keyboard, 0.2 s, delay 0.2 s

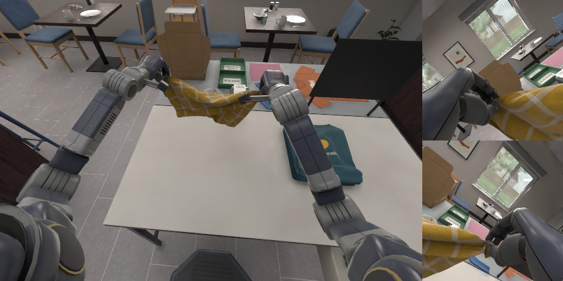R 185 387 525, 5 83 56, 7 -56 83, 0, tips 15 44 121, 21 56 125, 4 57 124, -13 53 122, -28 55 109. L -177 387 615, 15 81 57, -21 59 -78, 0, tips 16 -44 122, 21 -57 125, 5 -55 125, -12 -51 122, -28 -53 109. Base. Head 5 52. Camera 1560, 0 79 61, 100 0 0

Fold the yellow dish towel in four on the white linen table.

R> f7 s7 k1 L> f8 s10 k1
